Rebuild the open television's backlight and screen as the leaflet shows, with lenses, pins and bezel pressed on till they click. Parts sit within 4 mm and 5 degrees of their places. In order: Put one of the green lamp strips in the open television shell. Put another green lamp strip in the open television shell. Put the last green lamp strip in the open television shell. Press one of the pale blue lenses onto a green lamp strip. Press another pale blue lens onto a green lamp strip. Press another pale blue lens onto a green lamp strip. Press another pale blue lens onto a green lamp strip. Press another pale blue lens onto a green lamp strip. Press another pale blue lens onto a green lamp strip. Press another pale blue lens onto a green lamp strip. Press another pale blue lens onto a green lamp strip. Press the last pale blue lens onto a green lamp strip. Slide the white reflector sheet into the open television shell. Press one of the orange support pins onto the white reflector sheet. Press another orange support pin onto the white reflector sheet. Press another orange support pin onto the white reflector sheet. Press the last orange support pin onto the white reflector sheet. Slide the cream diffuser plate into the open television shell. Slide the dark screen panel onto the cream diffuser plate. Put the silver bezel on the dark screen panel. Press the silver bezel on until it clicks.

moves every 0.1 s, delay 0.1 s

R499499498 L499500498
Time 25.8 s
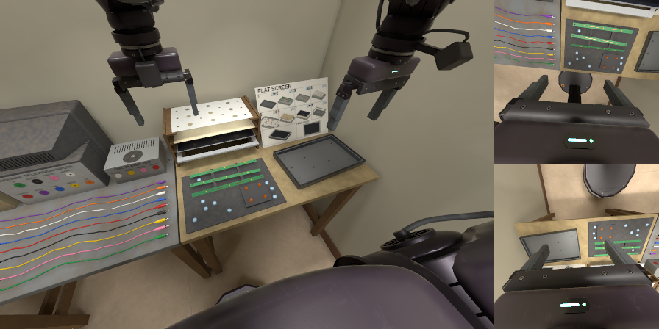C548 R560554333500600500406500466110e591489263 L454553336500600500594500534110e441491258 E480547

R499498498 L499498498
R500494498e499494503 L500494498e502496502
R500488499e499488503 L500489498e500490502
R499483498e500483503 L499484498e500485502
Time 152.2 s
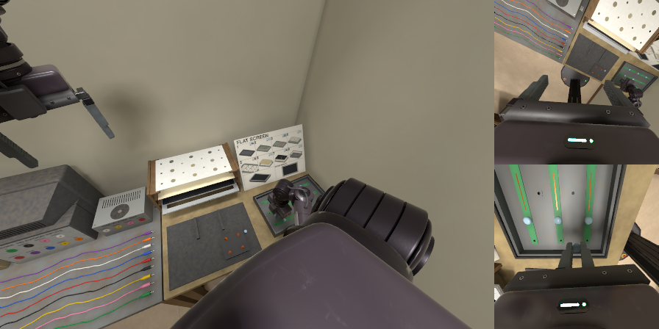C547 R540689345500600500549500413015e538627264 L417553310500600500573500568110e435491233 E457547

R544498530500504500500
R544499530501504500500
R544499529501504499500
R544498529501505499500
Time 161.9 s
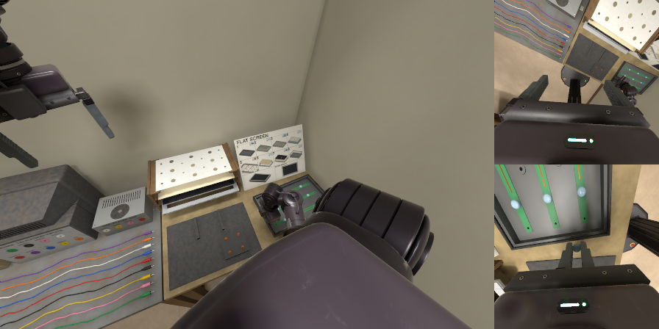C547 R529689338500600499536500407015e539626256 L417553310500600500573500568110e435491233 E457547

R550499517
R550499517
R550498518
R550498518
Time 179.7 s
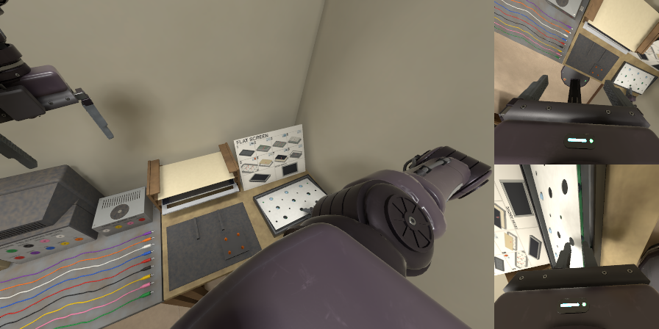C547 R573690345471573562531568434022e603565305 L417553310500600500573500568110e434491233 E457547

R506491485e495495511
R505488486e494493513
R503492492e496496508
hold
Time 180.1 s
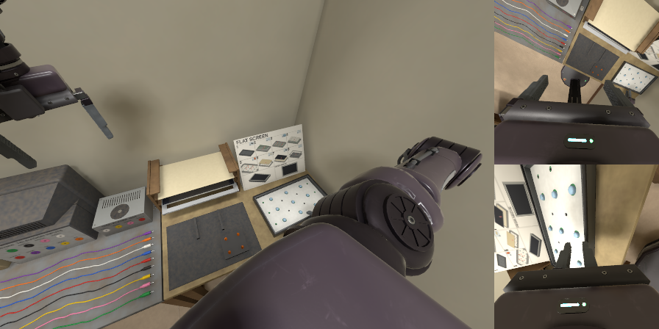C547 R575687340471573561531568433022e601563310 L417553310500600500573500568110e434491233 E457547

hold
hold
hold
hold
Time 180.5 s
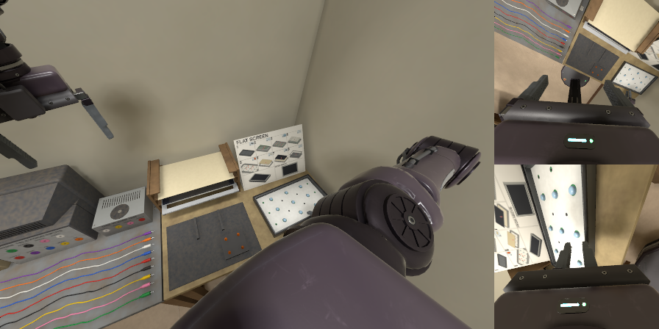C547 R575687340471573562531568434022e601563310 L417553310500600500573500568110e434491233 E457547

R499499498
hold
hold
hold
R487489493499501498503
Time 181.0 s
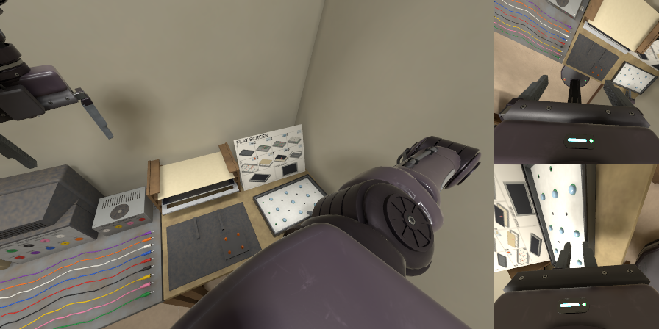C547 R574687340471573562531568434022e601563310 L417553310500600500573500568110e434491233 E457547

R473481487498503496500
R463483483497504494500
R456487480496504493500e489495513
R453489479495504493500e494502506
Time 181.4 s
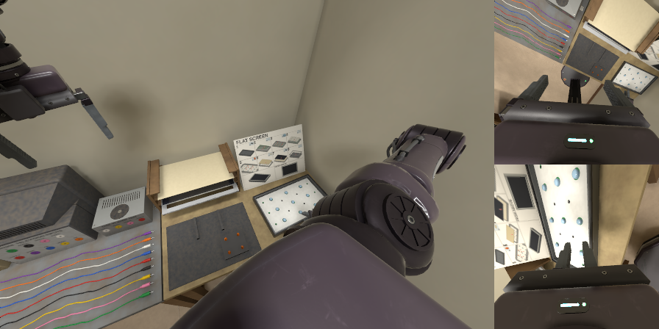C547 R562681334479577560532563430023e595559318 L417553310500600500573500568110e434491233 E457547

R454491478495504494500e501511495
R454494478496504494500e507522487
R453497479495504494500e508534478
R455500480491503495500e506529480
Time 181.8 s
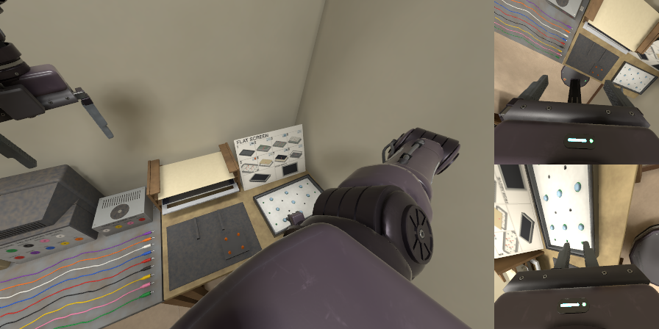C547 R541677326491583555533555423025e598569313 L417553310500600500573500568110e434491233 E457547

R458502481488501497500e504520484
R462503484488500498500e506522477
R468504486488500499500e508533458
R474505487488500499500e504545439
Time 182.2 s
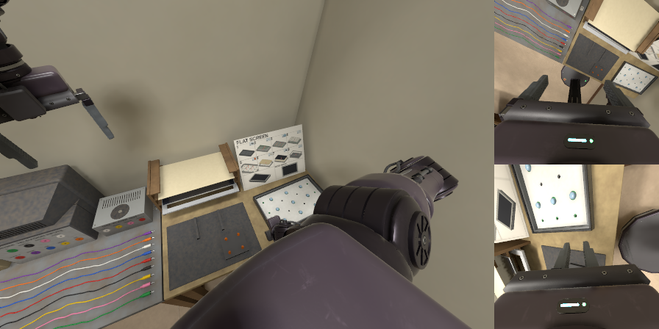C547 R523679319496591540534539415025e601581301 L417553310500600500573500568110e435491233 E457547

R476505487489500498500e492555429
R475507487489500498500e475560428
R472507487488499499500e458559431
R469508487487499499500e443555436
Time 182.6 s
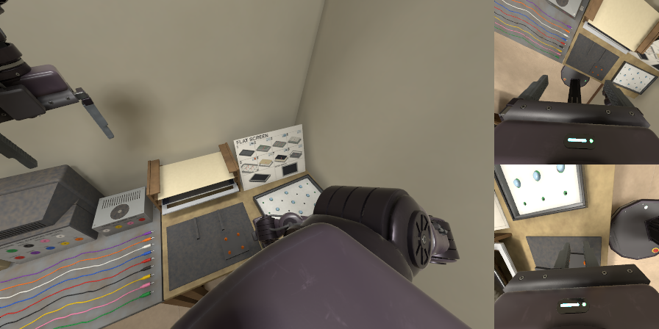C547 R512681315498597524534523409025e591605272 L417553310500600500573500568110e434491234 E457547

R467509486487500499500e430547444
R466510484486500499500e427536456
R473516486489500499500
R482523490493500500500
